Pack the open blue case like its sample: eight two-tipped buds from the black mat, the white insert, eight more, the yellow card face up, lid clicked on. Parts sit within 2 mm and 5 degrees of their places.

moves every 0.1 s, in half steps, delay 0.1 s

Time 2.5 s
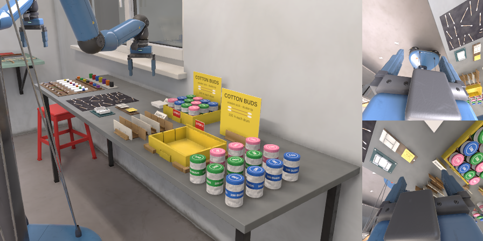C518 R455581651500600500600500495094e416533582 L320552689500600500600500496094e305518615

hold
B501501498
B502503492
B505507484
B508510475
B510513467
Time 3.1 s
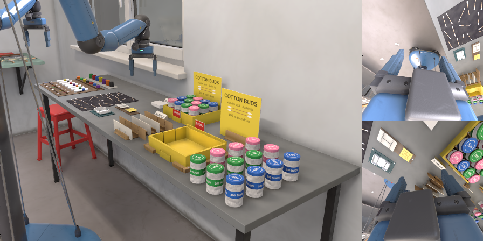C518 R457581649500600500600500492094e416533581 L324551692500600500600500492094e305518617

B512516460
B515519454
B517521447
B519523441
B521524436
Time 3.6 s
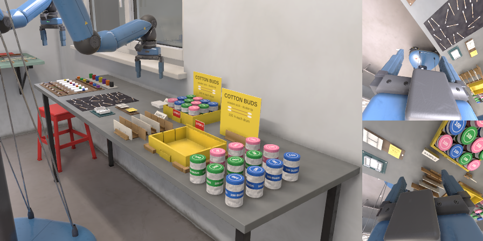C518 R466580636500600500597500474094e414533578 L342552702500600500597500475094e310518631

B522526431
B523528427
R500500500 B525529424
B526530422
B526531420
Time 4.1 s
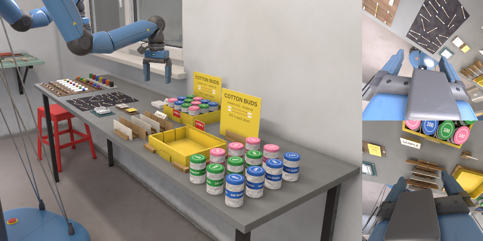C518 R475580614500600500586500449094e409534572 L375552711500600500586500449094e324518651

B526531419
B527531420
B526530421
B525530422
B524529424
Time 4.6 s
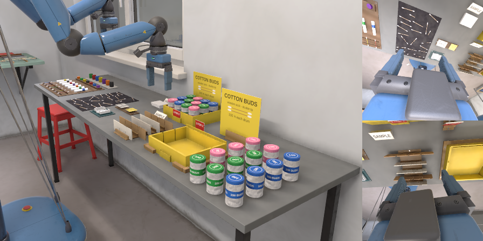C518 R478580587500600500566500425094e402534567 L412552710500600500566500425094e346518669

B524528427
B522526432
B520524437
B518522442
L499498498 B517520448
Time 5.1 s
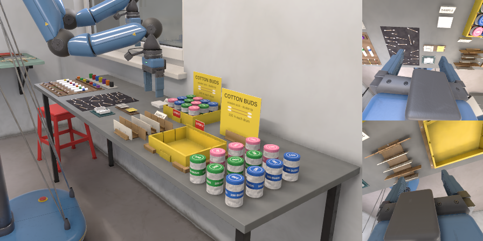C518 R474581564500600500544500410094e395534565 L443552701500600500544500410094e368518678

B515518454
B512515462
B509512469
B507509477
B504507485
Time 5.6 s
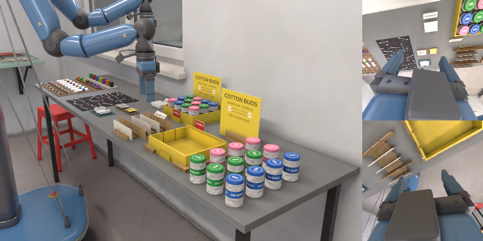C518 R469581552500600500530500404094e391534564 L459552691500600500530500404094e383518680

B502503493
hold
hold
hold
hold
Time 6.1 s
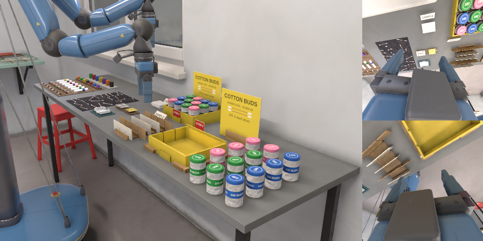C518 R468581550500600500528500404094e390534564 L461552689500600500528500404094e385518681

hold
hold
R500506500e500506500 L500506500e500506500
R500520500e500522500 L500520500e500522500
R500534500e500536500 L498534499e500536500
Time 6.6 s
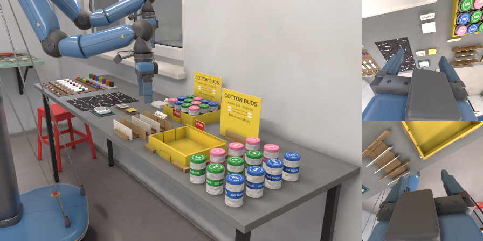C518 R468582550500600500528500404094e390534564 L461553690500600500528500404094e385519681

R500540500e500542500 L500538500e500542500
R500532500e500534500 L500532500e500534500
R500516500e500518500 L500518500e500518500
hold
hold
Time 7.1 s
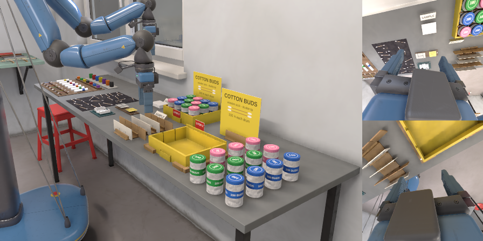C518 R468590550500600500528500404094e390543564 L461561690500600500528500404094e385528681

hold
hold
L488512499500506500460
L471528498499512502460
L453544497499520502460
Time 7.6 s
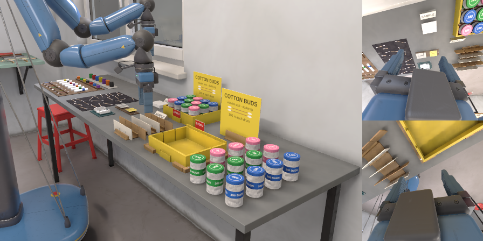C518 R468590550500600500528500404094e390542564 L459563689500600500525500403094e384528680

L437558496499528504500
L428566496500530506500
L426566495500532508460
L427566493499532510460
L429566494501532511461
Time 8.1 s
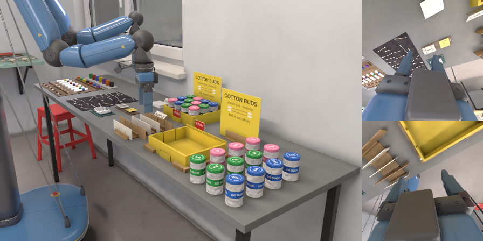C518 R468590550500600500528500404094e390542564 L441580688495600500497500400044e369539679

L426564495503534511500
L426560495503534511500
L429558494503532511500
L429558494504532514500
L429554494504532514500
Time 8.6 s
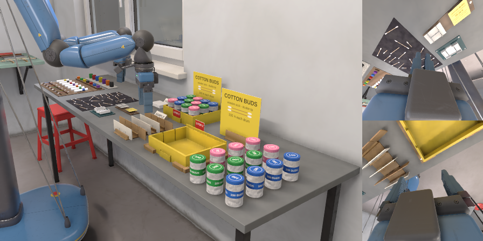C518 R468590550500600500528500404094e390542564 L421597687484599506466500406012e352545676

L429552494507532512500
L429550494509532513500
L429548494509532513500
L429544494509532513500
L431538492509532513500
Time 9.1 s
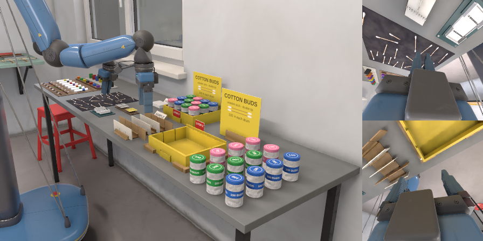C518 R468590550500600500528500404094e390542564 L401611685476595519439501421012e337548674

L440530493509528511500
L451522496510524509500
L466512496507516506500
L480506496503508503500
L492502500501504502500
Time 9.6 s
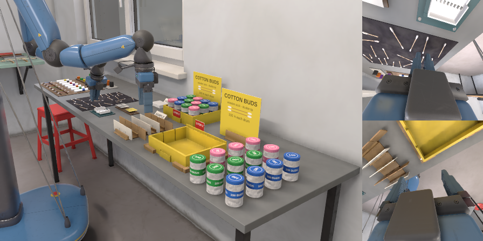C518 R468590550500600500528500404094e390542564 L387618684474591532423500437012e325549674

hold
L500500500
hold
hold
L500518500
L500534500
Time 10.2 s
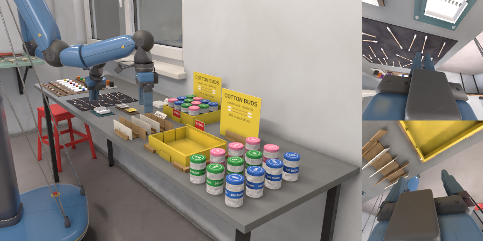C518 R468590550500600500528500404094e390542564 L387619684473591533422500437012e325549674

L500534500
L501526498501500498500
L501518498
L500512500
hold
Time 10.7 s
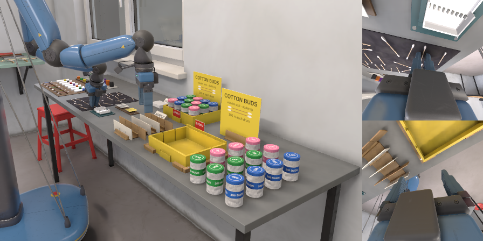C518 R468590550500600500528500404094e390542564 L387626684474591533422500437012e326549674

hold
hold
L498504501500500500488
L498500501
hold
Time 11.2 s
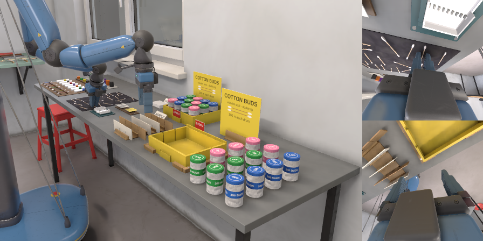C518 R468590550500600500528500404094e390542564 L387626684474591533422500437012e326549674

hold
hold
hold
hold
hold
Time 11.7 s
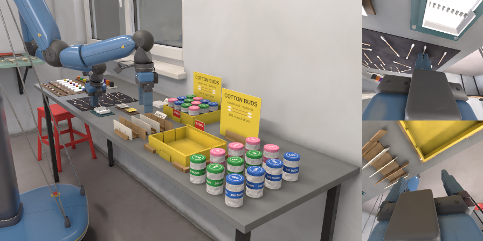C518 R468590550500600500528500404094e390542564 L387626684474591533422501437001e326549674

hold
L500492500
L501482496
L506472485
L513468470500502500500
L522474452
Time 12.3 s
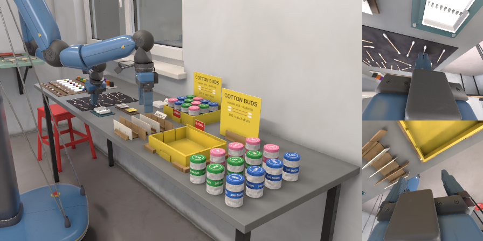C518 R468590550500600500528500404094e390542564 L387622683474591533422501437001e326549674

L529484436499502502500
L534492427499504502500
L534498425
L530504432498502499500
L525506443498502499500
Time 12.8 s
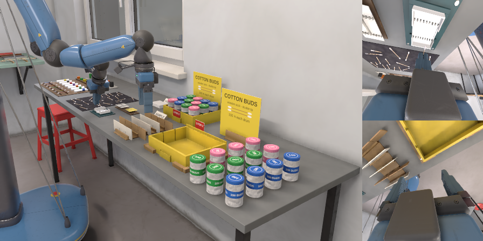C518 R468590550500600500528500404094e390542564 L395618665474590534420500440001e336548671

L518506461
L511506478
hold
L502500499
hold
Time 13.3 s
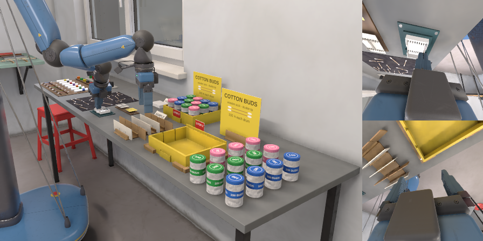C518 R468590550500600500528500404094e390542564 L399620655475590534420500440001e343547667

hold
hold
L498504501500502500500
L496508501
L496512501
L498514501
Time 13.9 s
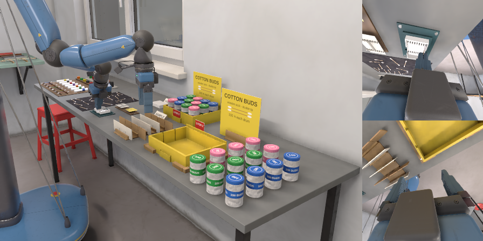C518 R468590550500600500528500404094e390542564 L399621656475591534419500441001e343547667

L500510500
L502506501
L500502500
hold
hold
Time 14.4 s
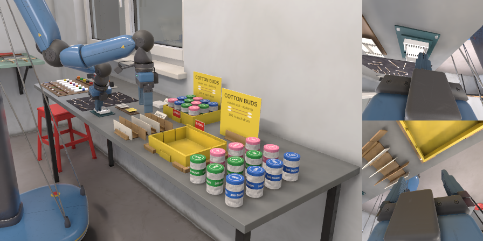C518 R468590550500600500528500404094e390542564 L399623656475591534419500441001e343547667

hold
L500500500500500500512
hold
hold
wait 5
L500486500
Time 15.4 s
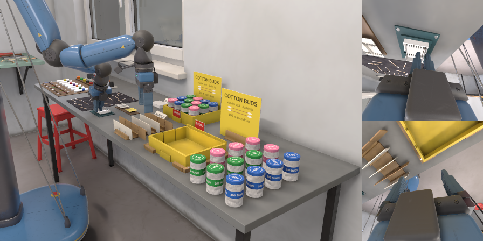C518 R468590550500600500528500404094e390542564 L399623656475591534419500441012e343547667

L499474504500502500500
L495478517500504500500
L494488536500506500500
L491494558500510500500
L488496578500514500500
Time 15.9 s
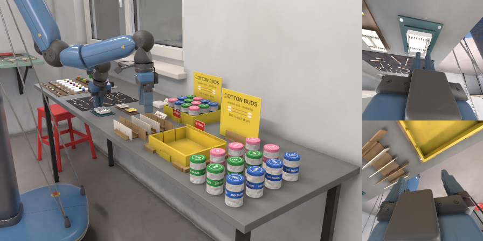C518 R468590550500600500528500404094e390542564 L398619660476591535418500443012e340548669

L484500589500516500500
L482502591502516501500
L485508581502516499500
L489516568502514499500
L493520546502508501500
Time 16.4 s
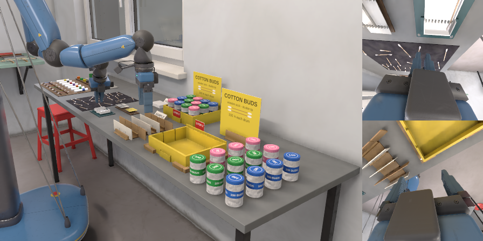C518 R468590550500600500528500404094e390542564 L394619683481591538410500456012e328549674

L496520528500504500500
L500518513
L499516502
L501512498
L500506500
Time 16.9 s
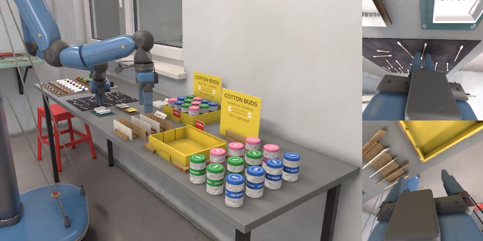C518 R468590550500600500528500404094e390542564 L393625690483591538409500459012e327549674

L500502500
hold
hold
L500500500500502500487
hold
hold
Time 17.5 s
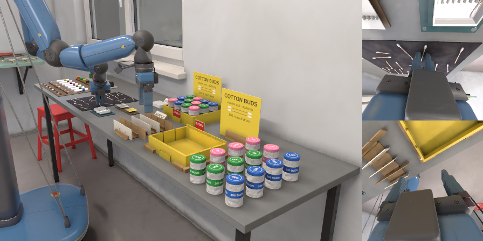C518 R468590550500600500528500404094e390542564 L394625690483591539408500460012e327549674

hold
hold
hold
hold
hold
L500492500
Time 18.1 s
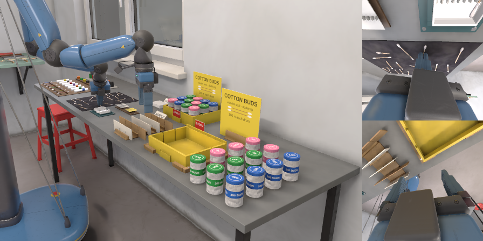C518 R468590550500600500528500404094e390542564 L393626690483591539408500460001e327549674

L499482498500498500500
L501472484500496500500
L506466464500494500500
L512474443500490500500
L516484425500486500500
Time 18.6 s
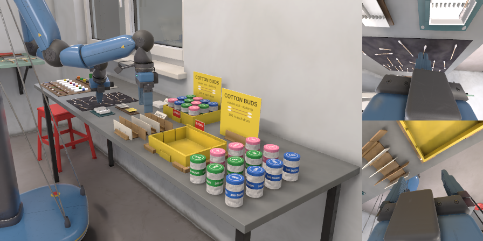C518 R468590550500600500528500404094e390542564 L394620686482591538409500458001e327549674

L518494416499484502500
L519500412499482502500
L515504421500484500500
L513506435500488500500
L509508455498490499500
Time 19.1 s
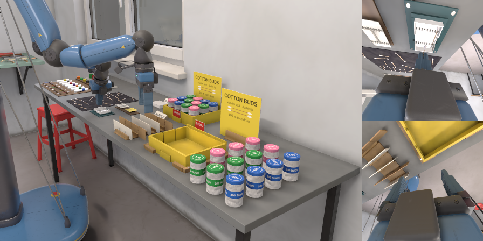C518 R468590550500600500528500404094e390542564 L398618664477590536416500445001e339548670

L506506473498494499500
L501504488
hold
hold
L500504500
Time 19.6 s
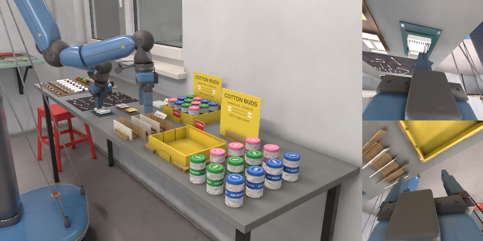C518 R468590550500600500528500404094e390542564 L400620657475591534419500441001e343547667

L500508500
L500512500
L500514500
L500510500
L500506500
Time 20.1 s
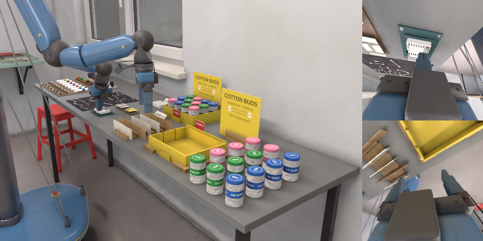C518 R468590550500600500528500404094e390542564 L400623657475591534419500441001e344547667

hold
hold
hold
L499500502500500500512
hold
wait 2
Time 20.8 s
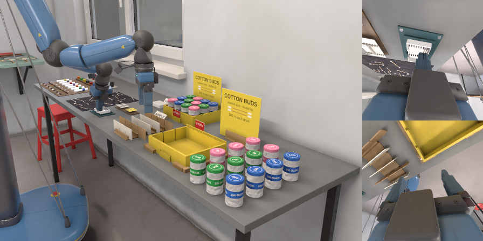C518 R468590550500600500528500404094e390542564 L400623657475591534419500441001e344547667

hold
hold
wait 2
L498486499
L499474502500498500500
L501478519500494500500
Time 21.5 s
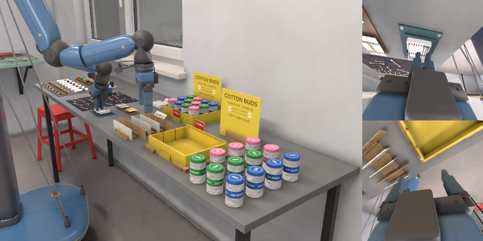C518 R468590550500600500528500404094e390542564 L400621657475591534419500441012e343547667

L501486540500490500500
L502492565500482500500
L504496587500476500500
L505500597500474500500
L504502599502472501500
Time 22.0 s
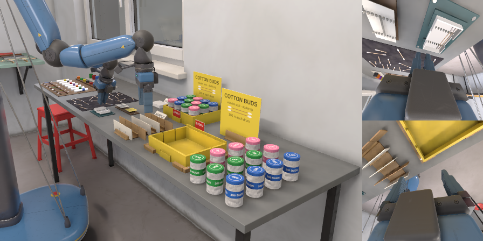C518 R468590550500600500528500404094e390542564 L401618673470591529430500429012e342548670

L503508590502474501500
L503514576500480500500
L504518551500486500500
L504520530502492499500
L500520513
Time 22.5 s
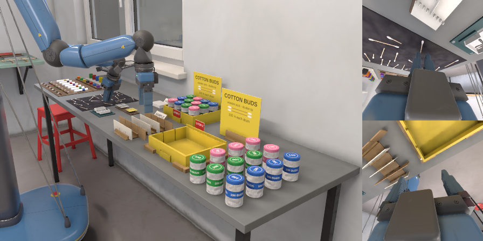C518 R468590550500600500528500404094e390542564 L402622693465591523445499417012e345547675

L499518502
L500512500500500500500
hold
L500502500
hold
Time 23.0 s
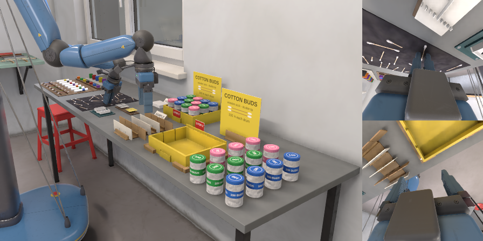C518 R468590550500600500528500404094e390542564 L402625694465591523446500416012e347547675

hold
hold
L500498500500500500487
hold
hold
L500500500
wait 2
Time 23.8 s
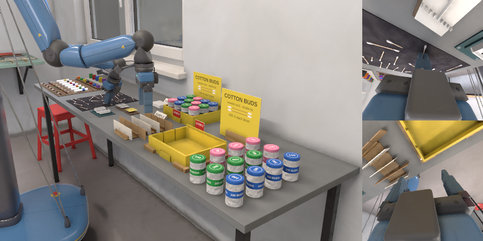C518 R468590550500600500528500404094e390542564 L402625694465591523446500416001e347547675

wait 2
L500492500
L499482496
L499472481500506500500
L499466462500512500500
L498474437500518500500
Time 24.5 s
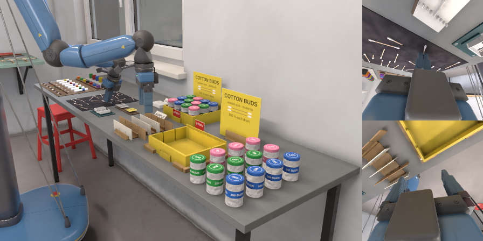C518 R468590550500600500528500404094e390542564 L402622692465591524444500417001e345547675

L497484416500524500500
L498494406500526500500
L499500404500526500500
L499506412499524502500
L499508425499522502500
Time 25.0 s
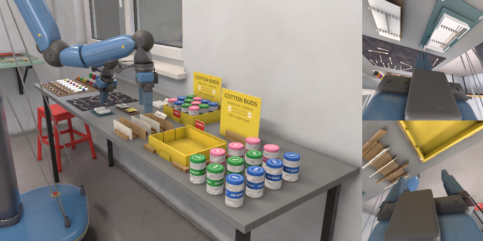C518 R468590550500600500528500404094e390542564 L401618670472591532427501432001e342548670

L499508448498516499500
L498506470498508499500
L500504487
hold
hold
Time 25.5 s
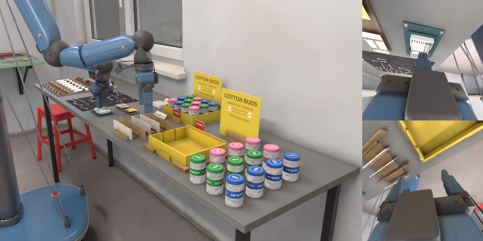C518 R468590550500600500528500404094e390542564 L401619657475590535419500441001e344547667

hold
L500504500
L500508500
L500512500
L500514500
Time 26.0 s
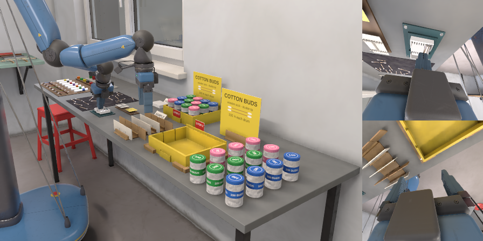C518 R468590550500600500528500404094e390542564 L401621657475591534419500441001e344547667

L500510500
L500506500
hold
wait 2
L500500500500500500512
hold
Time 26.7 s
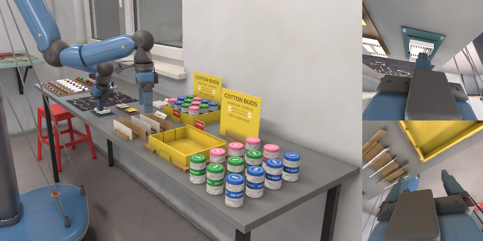C518 R468590550500600500528500404094e390542564 L401623657475591534419500441001e345547666

hold
hold
hold
hold
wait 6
L500486500
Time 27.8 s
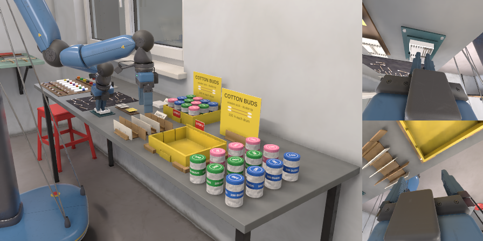C518 R468590550500600500528500404094e390542564 L401623657475591534419500441012e345547666

L497474503
L487478517
L475488534
L461492555500498500500
L448496572
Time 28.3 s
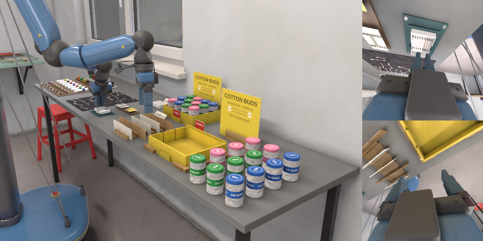C518 R468590550500600500528500404094e390542564 L398619661475591534419500441012e340548669

L440498583500498500500
L437500588500498500500
L437502588502496501500
L439502586
L447508576502498501500
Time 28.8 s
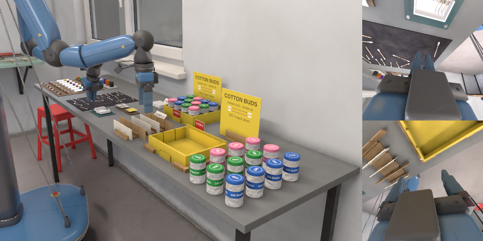C518 R468590550500600500528500404094e390542564 L382618684474591533421500439012e320549675

L454514564
L470518545
L484520527
L492520512
L497518503
